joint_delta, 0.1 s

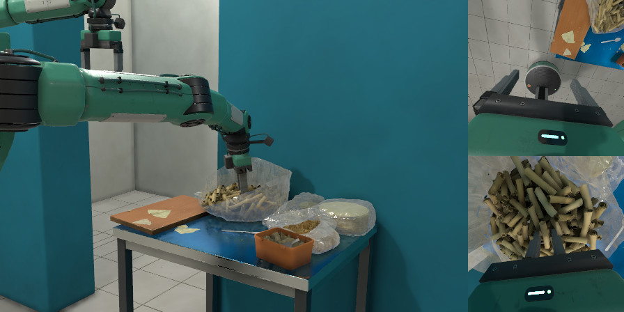R joints 85 13 -111 33 -80 66 -114, 846 -236 812, 16 -4 -99, -71 -70 -9, 23. L joints 113 23 -91 90 -69 98 -112, 575 57 1147, 0 0 -100, 0 -100 0, 110. Torso joints 593. Camera -469 -1044 1237, 82 53 -20, 54 -84 2

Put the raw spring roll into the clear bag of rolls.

R510509499521498504510501
